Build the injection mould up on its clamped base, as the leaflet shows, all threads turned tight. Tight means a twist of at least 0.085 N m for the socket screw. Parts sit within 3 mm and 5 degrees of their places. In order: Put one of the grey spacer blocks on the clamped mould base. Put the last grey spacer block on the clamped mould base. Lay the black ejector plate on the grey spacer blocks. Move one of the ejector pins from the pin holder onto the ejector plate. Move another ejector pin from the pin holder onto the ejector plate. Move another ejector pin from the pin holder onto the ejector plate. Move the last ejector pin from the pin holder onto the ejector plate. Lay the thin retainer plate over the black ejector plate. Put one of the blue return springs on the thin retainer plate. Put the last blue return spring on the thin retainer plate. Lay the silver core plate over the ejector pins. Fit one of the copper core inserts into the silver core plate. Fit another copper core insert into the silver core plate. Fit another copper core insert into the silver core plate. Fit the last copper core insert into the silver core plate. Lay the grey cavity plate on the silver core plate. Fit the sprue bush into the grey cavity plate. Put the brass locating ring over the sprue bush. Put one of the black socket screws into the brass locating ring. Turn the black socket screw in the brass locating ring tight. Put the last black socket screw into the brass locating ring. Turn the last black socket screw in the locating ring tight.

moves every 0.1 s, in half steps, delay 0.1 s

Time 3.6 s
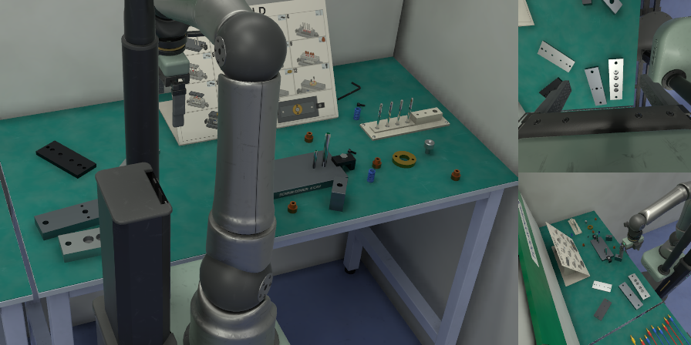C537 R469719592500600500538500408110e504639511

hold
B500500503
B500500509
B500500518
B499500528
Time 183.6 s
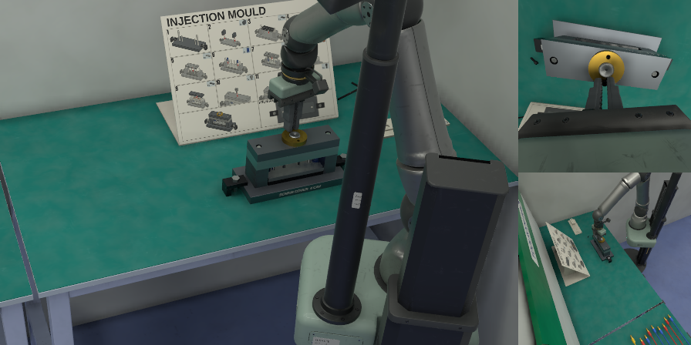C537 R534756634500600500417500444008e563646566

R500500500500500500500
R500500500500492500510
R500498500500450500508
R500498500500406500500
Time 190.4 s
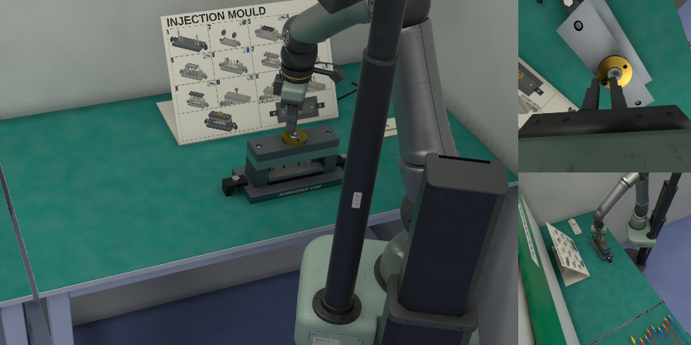C537 R534756634500600500493500400016e566645568

R500500500500384500500
R500500500500384500500
R500500500500386500500
R500500500500386500500
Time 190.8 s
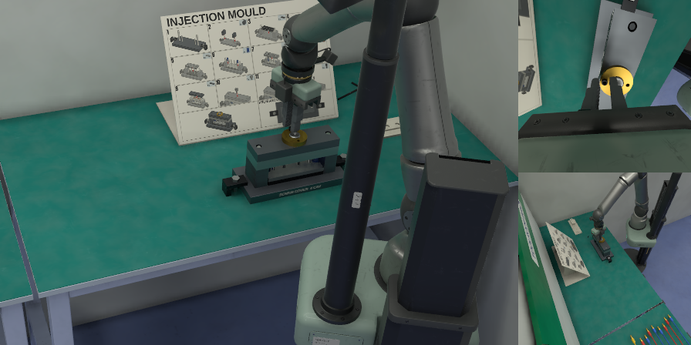C537 R534756634500600500573501431016e570645570

R500500500500384498500
R500500500500386498500
R500500500500386500500
R500500500500384500500
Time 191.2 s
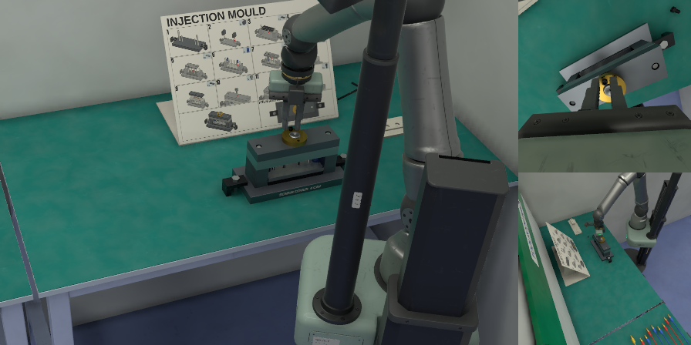C537 R534756634500600500599500511016e573645571

R500500500500384500500
R500500500500386500500
R500500500500386500500
R500502500500384498500e505502506
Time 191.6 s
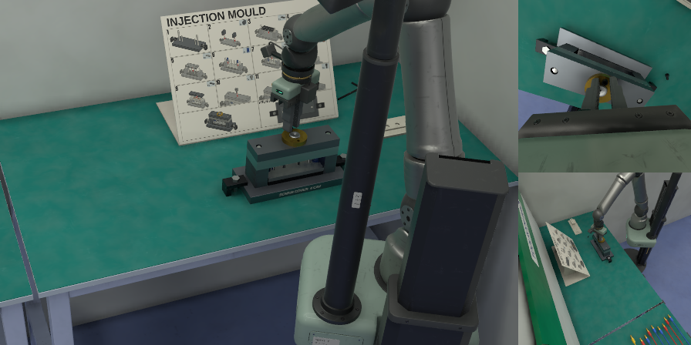C537 R534756634499600500556500583016e576645573

R500502500500384498500
R500502498500386500500
R500500500500386500500
R500500500500384500500
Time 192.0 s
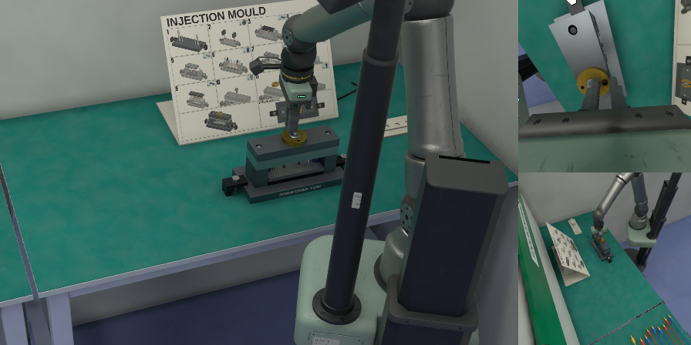C537 R534756634500600500472500596016e578645575

R500500500500384500500
R500500500500402500484
R500500500500482500500
R500500500500568500500
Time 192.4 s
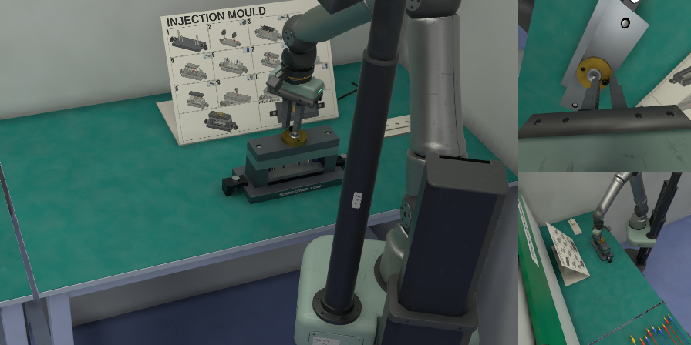C537 R534756634500600500410500544009e581646577

R500500500500608500500
R500500500500616500500
R500500500500616500500
R500500500500616500500
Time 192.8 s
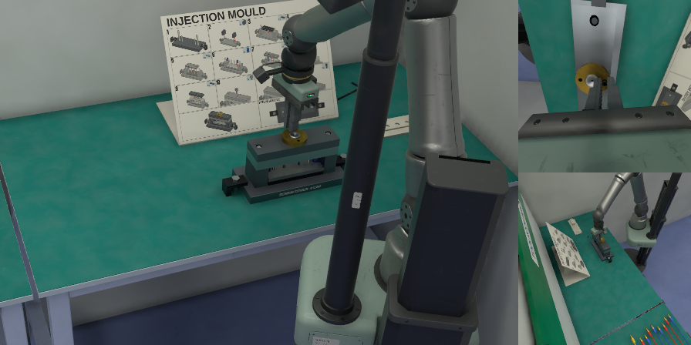C537 R534756634500600500457500590008e579645576

R500500500500616500500
R500500500500614500500
R500500500500614500500
R500500500500616500500
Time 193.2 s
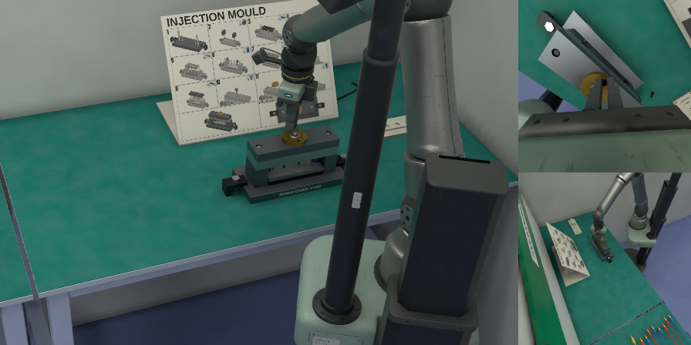C537 R534756634500600500542500591008e576645574

R500500500500616500500
R500500498500614500500
R500500498500616500500
R500500498500616500500
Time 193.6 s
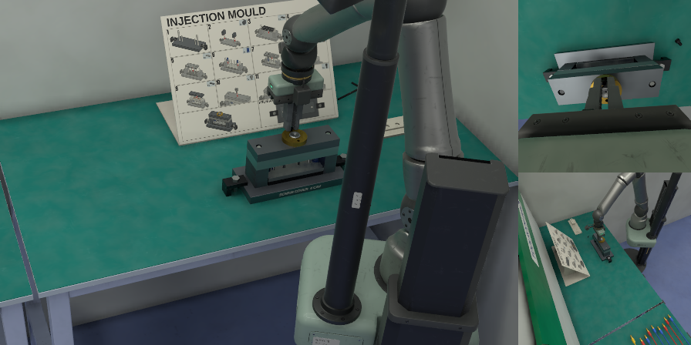C537 R534756634500600500596500527008e573645572

R500500500500616500500
R500500500500616500500e481500490
R500500500500614502500
R500500500500614500500
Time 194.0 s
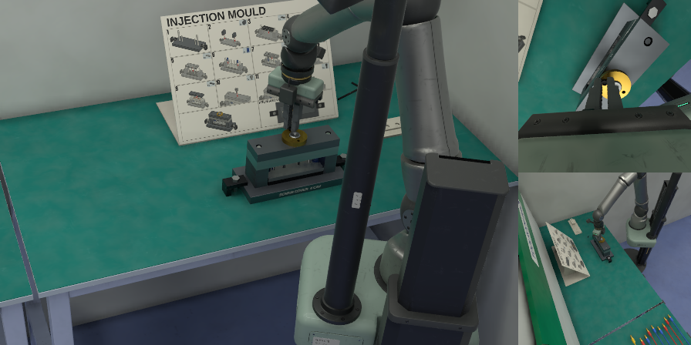C537 R534756634500600500582500443008e570645570

R500500500500616500500
R500500500500616500500
R500500500500614500500
R500500500500616500500
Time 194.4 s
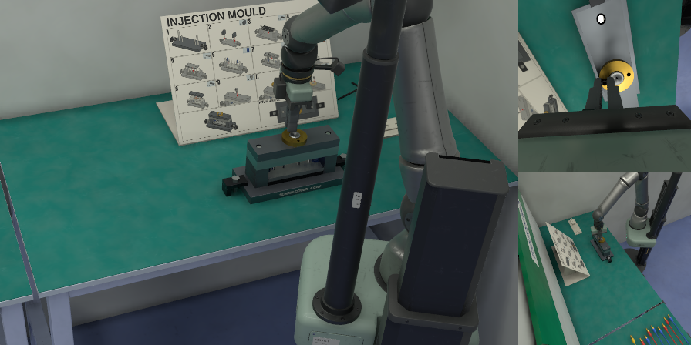C537 R534756634500600500509500400008e567645568

R500500500500616500500
R500500500500608500500
R500500500500566500500
R500500500500524500500
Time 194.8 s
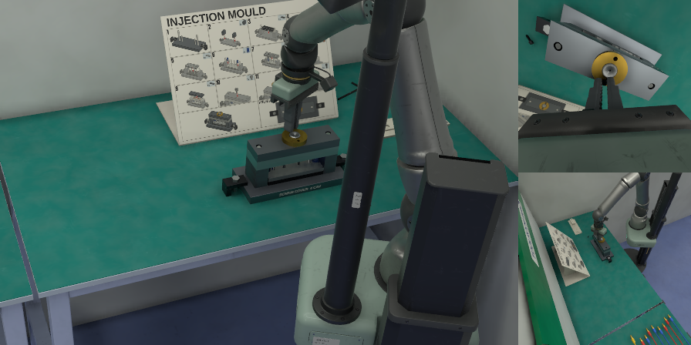C537 R534756634500600500431500428008e563646566

hold
hold
R500500500500448500510
R500500500500400500508
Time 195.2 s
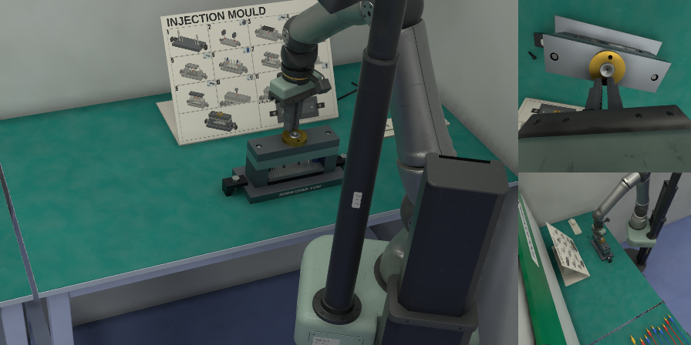C537 R534756634500600500423500436008e563646566

R500498500500384500500
R500496500500382500500
R500498500500380500500
R500500500500380500500
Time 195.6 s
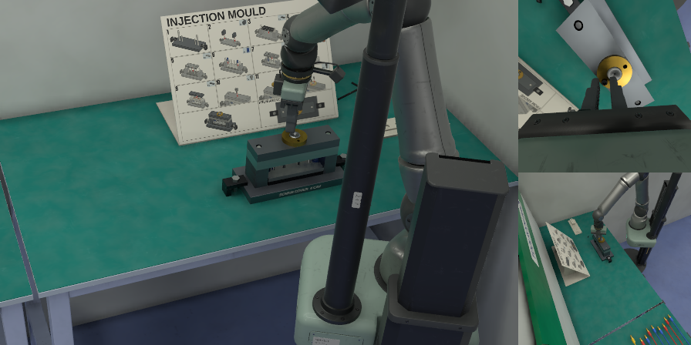C537 R534756634500600500494500400016e567645568

R500500500500382500500
R500500500500382500500
R500500500500382500500
R500500500500382500500e508500505
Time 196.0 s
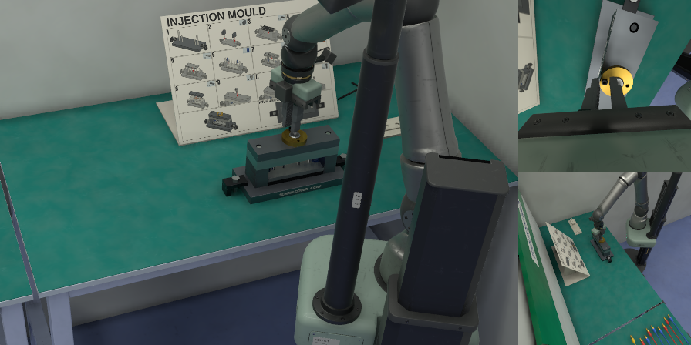C537 R534756634500600500575500434016e570645570

R500500500500382500500
R500500500500382500500
R500500500500382500500
R500500500500382498500
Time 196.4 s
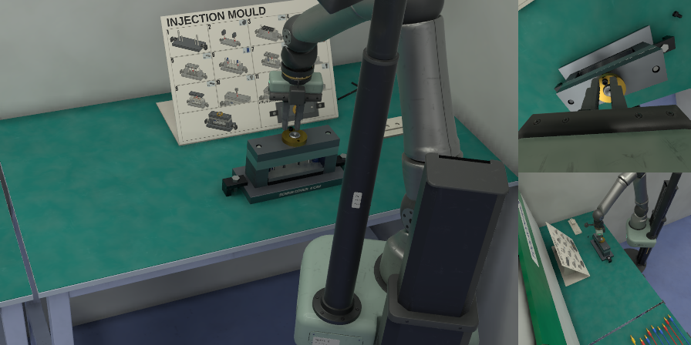C537 R534756634500600500599500517016e572645571

R500500500500382498500
R500500500500380500500
R500500500500382500500
R500500500500382500500
